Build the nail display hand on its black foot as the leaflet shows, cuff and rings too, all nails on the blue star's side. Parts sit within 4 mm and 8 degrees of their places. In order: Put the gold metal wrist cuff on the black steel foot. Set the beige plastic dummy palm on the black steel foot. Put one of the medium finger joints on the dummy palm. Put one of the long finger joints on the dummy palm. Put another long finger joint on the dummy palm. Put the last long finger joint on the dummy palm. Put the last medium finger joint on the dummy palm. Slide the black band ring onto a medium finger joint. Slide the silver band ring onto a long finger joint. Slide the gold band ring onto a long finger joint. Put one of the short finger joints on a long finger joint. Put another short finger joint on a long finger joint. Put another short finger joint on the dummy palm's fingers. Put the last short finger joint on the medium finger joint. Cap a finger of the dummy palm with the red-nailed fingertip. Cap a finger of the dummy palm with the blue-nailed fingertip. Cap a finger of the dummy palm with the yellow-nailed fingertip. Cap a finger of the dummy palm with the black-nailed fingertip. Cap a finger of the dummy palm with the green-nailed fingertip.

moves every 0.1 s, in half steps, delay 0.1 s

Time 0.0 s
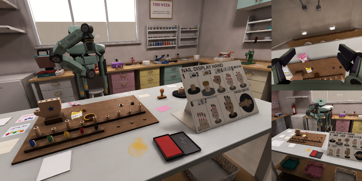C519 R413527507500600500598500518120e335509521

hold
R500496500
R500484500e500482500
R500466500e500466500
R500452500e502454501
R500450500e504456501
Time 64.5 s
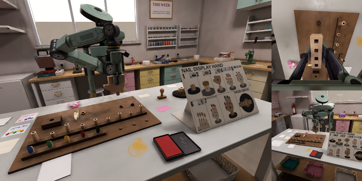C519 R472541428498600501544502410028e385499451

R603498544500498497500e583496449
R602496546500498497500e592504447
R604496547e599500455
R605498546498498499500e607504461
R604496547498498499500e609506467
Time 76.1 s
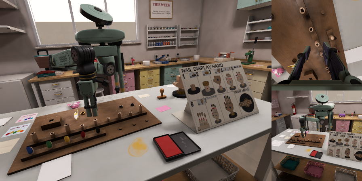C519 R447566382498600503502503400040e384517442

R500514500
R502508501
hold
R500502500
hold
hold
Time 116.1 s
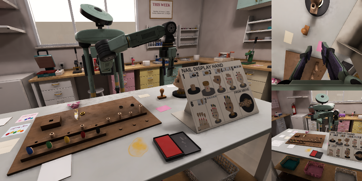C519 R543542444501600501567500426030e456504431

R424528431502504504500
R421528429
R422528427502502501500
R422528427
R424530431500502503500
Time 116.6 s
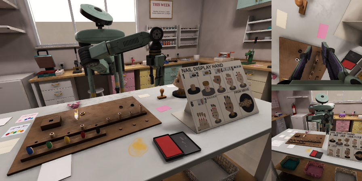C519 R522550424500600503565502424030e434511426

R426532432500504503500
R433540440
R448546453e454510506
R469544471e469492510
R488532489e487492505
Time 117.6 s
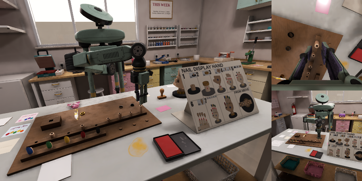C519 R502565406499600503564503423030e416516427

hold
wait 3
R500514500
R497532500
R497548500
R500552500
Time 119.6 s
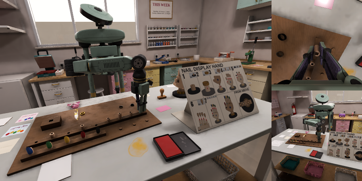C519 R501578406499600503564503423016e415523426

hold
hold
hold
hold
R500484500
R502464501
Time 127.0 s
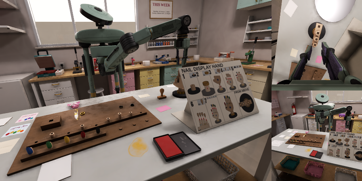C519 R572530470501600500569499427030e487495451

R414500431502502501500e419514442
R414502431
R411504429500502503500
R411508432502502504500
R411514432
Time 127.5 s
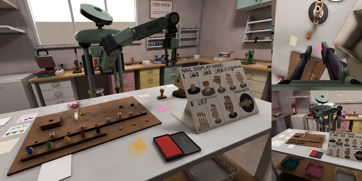C519 R549529452501600500568500426030e464497436

R413518433502502501500
R416520432
R417524434500502503500e412510489
R416528435500502503500e416512494
R414532434502502501500e417524492
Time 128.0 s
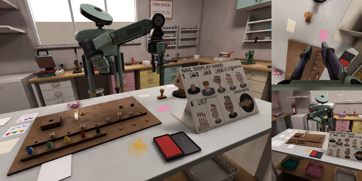C519 R525534434500600501566501425030e440502430

R417536434502502501500e421532493
R419538435500502503500
R421540439500502503500
R421544439
R419546437502502501500e432520513
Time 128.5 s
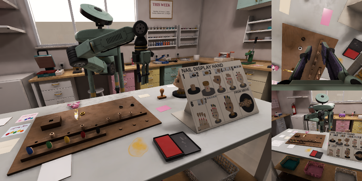C519 R503543416499600502565502424030e418510428

R421546439e436512518
R421546439e438498525
R424548441499502502500e445502522
R434554448e455518515
R449556461
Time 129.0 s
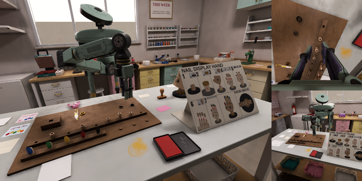C519 R482556400499600503564503423030e401513433

R469550475
R488536489
R498522499
R500514500
R500508500500502500500
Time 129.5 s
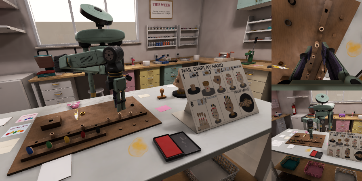C519 R474568394499600503564503423030e396519434

R500504500
hold
hold
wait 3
R500514500
R500528500
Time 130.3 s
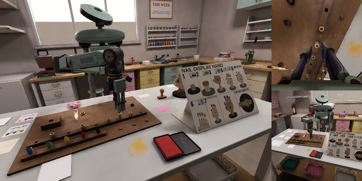C519 R474569394499600503563503422030e396519434

R500542500
R499544502
R499538502
R500524500
R500512500
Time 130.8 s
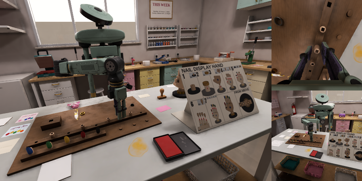C519 R474579394499600503563503422030e395524433

hold
R498500499
hold
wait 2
R500500500500500500470
hold
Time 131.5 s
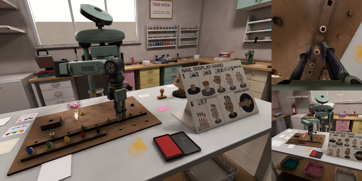C519 R474580394499600503563503422030e395525433

hold
hold
hold
hold
hold
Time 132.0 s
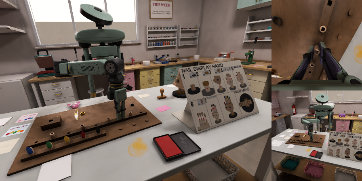C519 R474580394499600503563503422016e395525433

hold
hold
hold
R501484498
R504464501
R517442507
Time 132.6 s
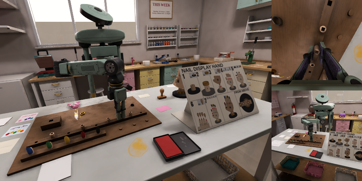C519 R474579394499600503563503422015e395524433

R534426514500498500500
R556426525
R572432534
R580442540
R584448540500498500500
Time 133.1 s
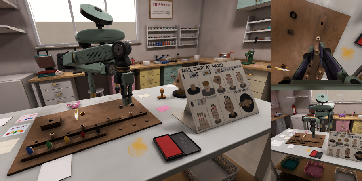C519 R485561399499600503564503423015e404515431

R586450542
R587450543498498499500
R586450542
R585452543
R585454546501498498500
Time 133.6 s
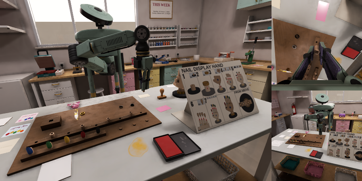C519 R509547410498600502565503424015e424506429

R586456549
R586460554498498499500
R584466555
R583468559498498499500
R582472564
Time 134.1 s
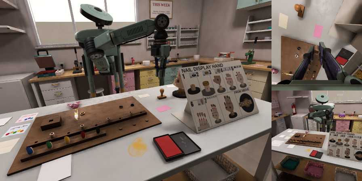C519 R532536424499600502566502425015e446499431

R582476568500498497500
R580480570
R580484574498498499500
R575490573498498499500
R573492580
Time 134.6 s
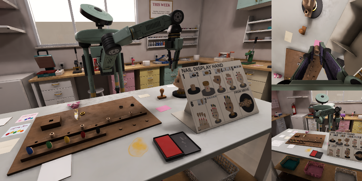C519 R553529442499600501567502426015e468495439

R571496580
R571498583500498497500
R571502583
R573502584
R569506579498500499500
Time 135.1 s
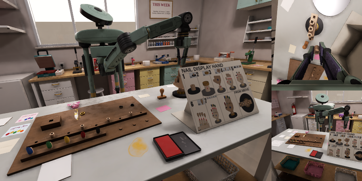C519 R573528464500600501568501427015e488495452

R560516570
R549528559498498499500
R530532534
R512530514
R503522502
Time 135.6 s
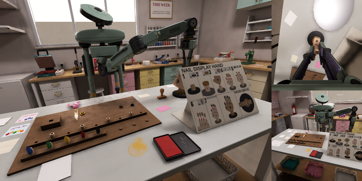C519 R587533481499600499569500427015e503499465

R500514500
R500508500
hold
R498502499
hold
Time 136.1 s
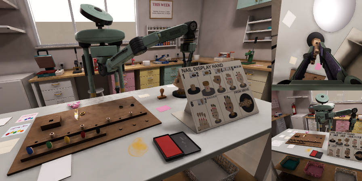C519 R588537481500600500569500427015e503500463

R500500500
hold
hold
hold
hold
R500516500
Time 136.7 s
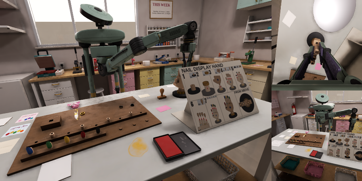C519 R588537481500600500569500427015e503500463

R500532500
R501536498
R501532498
R500526500
R500518500
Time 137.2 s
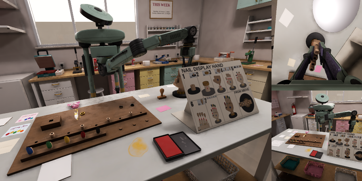C519 R588545481500600500569500427015e502503460

R500508500
hold
hold
R500508500
R500514500
hold
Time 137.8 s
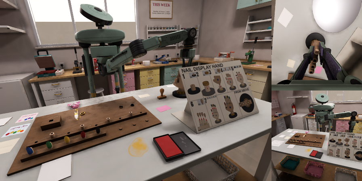C519 R588547481500600500569500427015e502504459

hold
hold
R500504500500500500515
hold
hold
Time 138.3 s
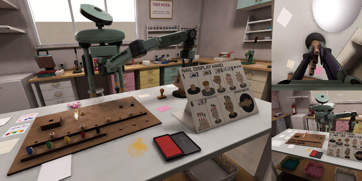C519 R588548481500600500569500427020e502505459

hold
hold
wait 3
R500492500500500500506
R500482500
R500468503
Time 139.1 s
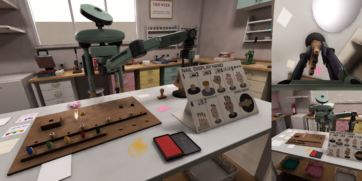C519 R588547481500600500569500427032e502505459

R497454500
R486434492500504500500
R468424482500508500500
R442432471500510500500
R416450462502512501500
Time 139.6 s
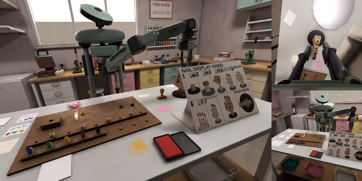C519 R583532479500600500566500425036e500498461

R403472453502514501500e415484430
R398486450502514501500e409496428
R396500450502514501500
R396508450502516504500
R397518451502518504500
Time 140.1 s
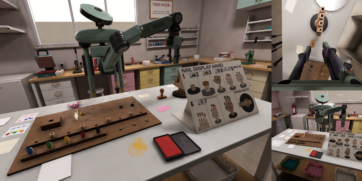C519 R557527466501600500556500417036e477494444

R400528451503516502500
R402536452502516501500
R402542455500518503500
R408550457502518504500
R411556456503518502500
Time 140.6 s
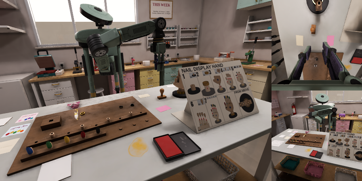C519 R530535454500600501542501409036e448496433

R413562457502516501500
R416564460500516503500
R416568460502516504500
R417568461502514501500
R419570462502514501500
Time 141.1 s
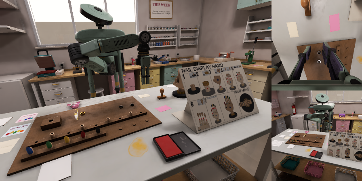C519 R507552443499600503527503404036e422506429

R421572463500514503500e415532516
R434572468500510503500e426524518
R447570474499508502500
R469556485500506500500
R485540494500504500500
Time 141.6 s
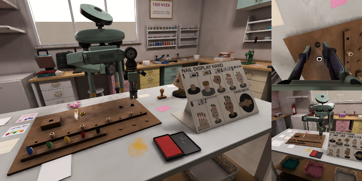C519 R490571434499600503517503402036e401515432

R497524498
R500514500
R500508500
R500504500
hold
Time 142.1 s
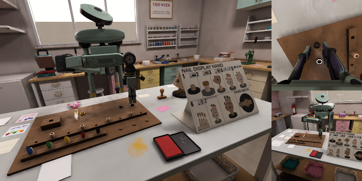C519 R489577434499600503516503401036e399518432

hold
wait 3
R503516502
R506530502
R504532501
R502526501
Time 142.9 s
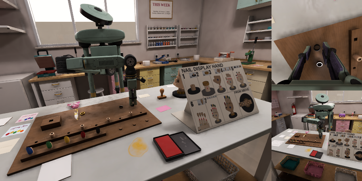C519 R490581434499600503516503401036e400520432

R500514503
hold
hold
R498500499
R498500499500500500464
hold
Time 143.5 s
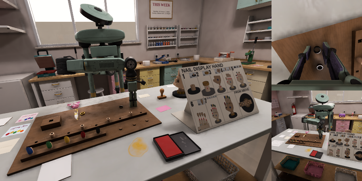C519 R490583434499600503516503401036e400521431

hold
hold
hold
hold
hold
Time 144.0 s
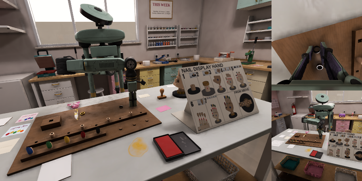C519 R490583434499600503516503401022e400521431

hold
hold
hold
R501492498
R503482500
R514460505
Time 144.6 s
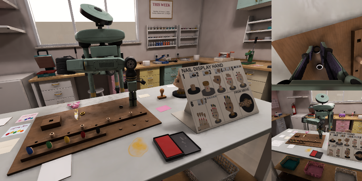C519 R490582434499600503516503401022e400521431

R528440513
R551432522
R571434531
R584440538
R585446539498502499500
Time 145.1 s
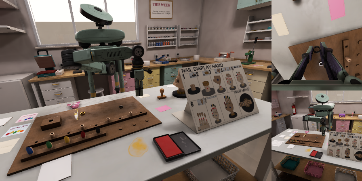C519 R502566440499600503516503401022e411512429

R590450540
R591450541498500499500e601486493
R589452541498500499500e601502493
R589452541e598492504
R589452541e596476517
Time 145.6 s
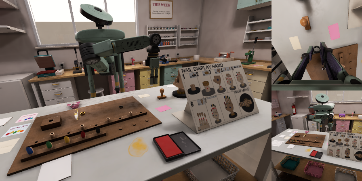C519 R526552451499600502516502401022e438506428

R590452542498500499500
R589452541497500498500
R588452538
R590454540
R585460539
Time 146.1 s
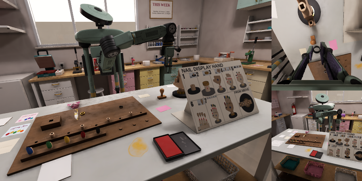C519 R551539462499600501515501401022e464499435

R576474535498500496500
R560492526
R537512514
R515524506
R504522501
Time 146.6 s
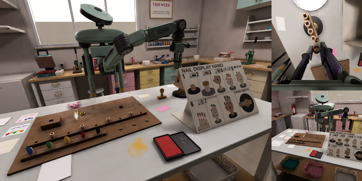C519 R566536469500600500515500401022e482497445

R500514500
R498508499
R498506499
hold
hold
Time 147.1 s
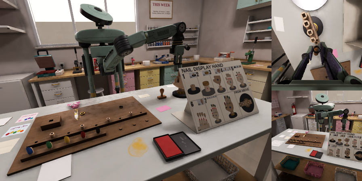C519 R566539469501600500515500401022e482499444

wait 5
R500514500
R502528501
R500544500
R500552500
R500546500
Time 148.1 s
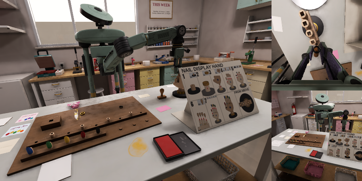C519 R567545469501600500516500401022e481501443

R500532500
R499520502
R500514500
R500510500
hold
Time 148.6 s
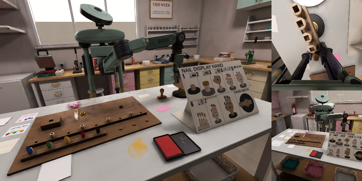C519 R566553469501600500515500401022e481504441

hold
hold
R500488500
R500470500
R502450501500502500500
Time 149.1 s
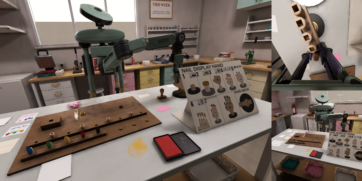C519 R566552469501600500515500401022e481504441

R500440500
R500450500
R500468500
R500486500
R500496500
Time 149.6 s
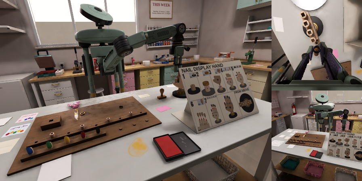C519 R566540469501600500514500401022e481499444

hold
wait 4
R500514500
R502530501
R502546501
R500552500
